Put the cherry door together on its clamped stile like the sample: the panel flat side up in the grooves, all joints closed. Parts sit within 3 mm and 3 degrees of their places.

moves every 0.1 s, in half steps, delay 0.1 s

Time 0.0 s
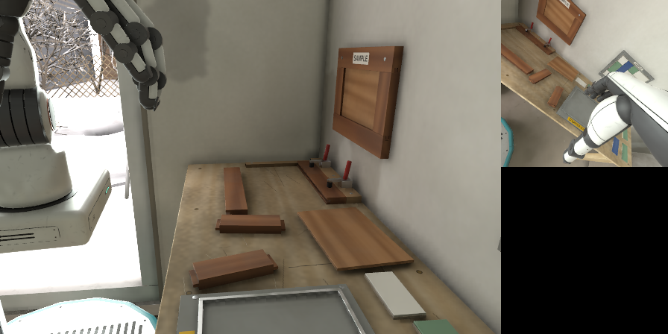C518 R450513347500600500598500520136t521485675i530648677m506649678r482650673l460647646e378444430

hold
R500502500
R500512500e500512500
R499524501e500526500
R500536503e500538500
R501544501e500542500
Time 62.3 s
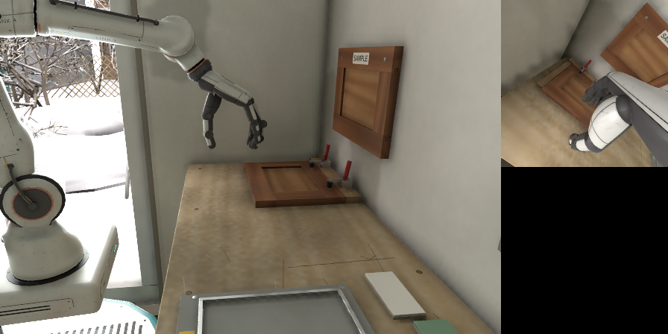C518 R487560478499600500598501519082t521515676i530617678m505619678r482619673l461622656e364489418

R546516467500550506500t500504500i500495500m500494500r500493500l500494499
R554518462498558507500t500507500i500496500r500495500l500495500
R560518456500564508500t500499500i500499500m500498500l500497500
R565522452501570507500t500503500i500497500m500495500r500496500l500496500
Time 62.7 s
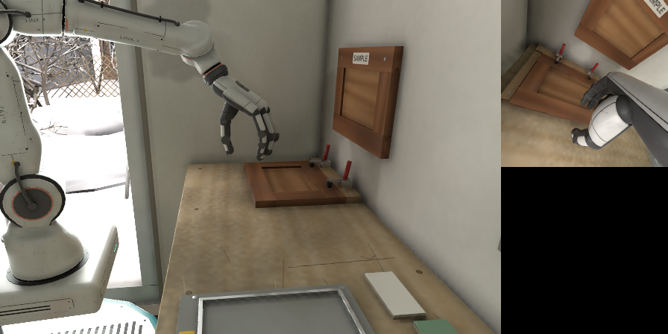C518 R498564470493600502597507479062t521526676i530608678m506610678r482609673l461612655e374487423

R568522450501576507500t500506500i500497500m500498500
R569524448504578507500t501521497i499489499m500496499
R568524447505576506500t500499500i500501500m500499500
R569526445505578506500t500494501i500502500
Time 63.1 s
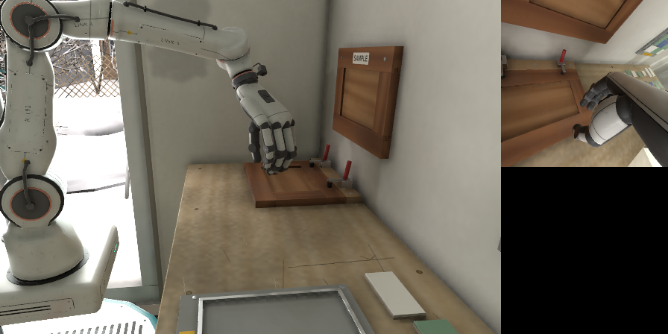C518 R512569460490599511571515431043t522538675i529600677m506605677r482606673l461609655e393488432

R568526447505578506500i500504501
R562526449507572505500
R553526454507564502500
R531536472504538502500
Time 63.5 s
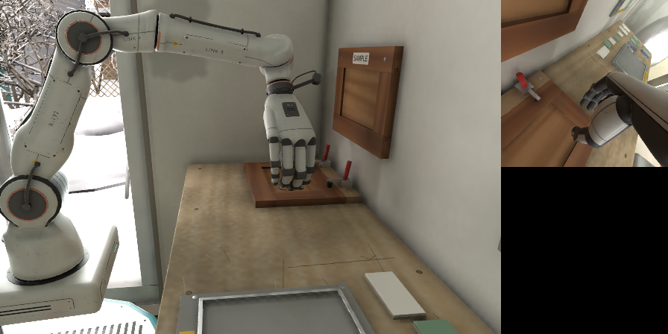C518 R526574449495598521522521405055t522528677i530605678m506606678r482606673l461609655e415495437

R510546491500514500500
R500538506
R496522514
R496508514
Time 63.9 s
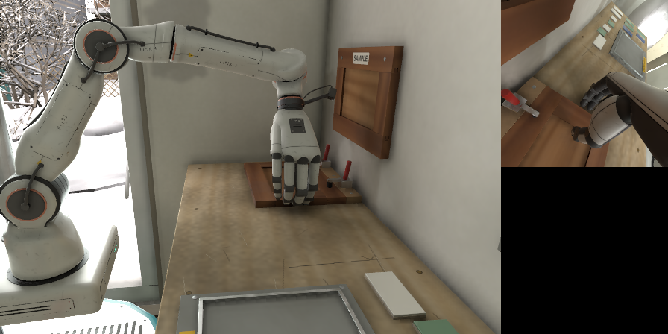C518 R529583448497598522511522403055t522528677i529605678m506606678r482606673l461609655e423499438

R498502510
hold
hold
R497498500
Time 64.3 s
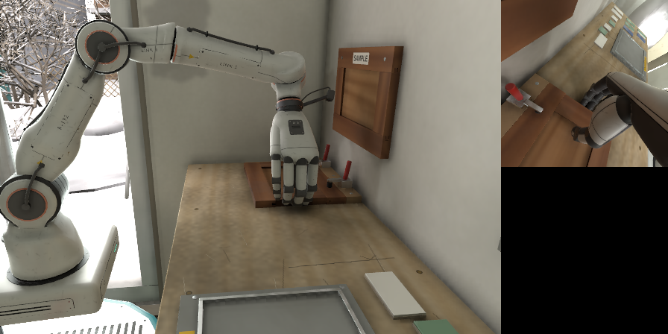C518 R529584450497598522511522403056t522528677i529605678m506606678r482606673l461609655e423499439

hold
Ri501500499
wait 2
R499496501i500499500
hold
R497498500
Ri499499501m500499500
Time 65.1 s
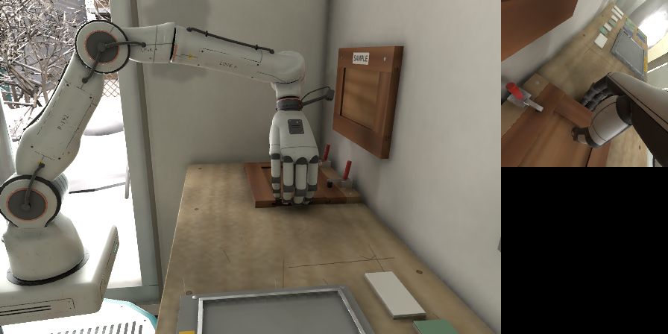C518 R529583450497598522511522403056t522528677i530606678m506606678r482606673l461609655e423499439

hold
R499500499496500498500
R500502494485500498500
R502504493482500498500
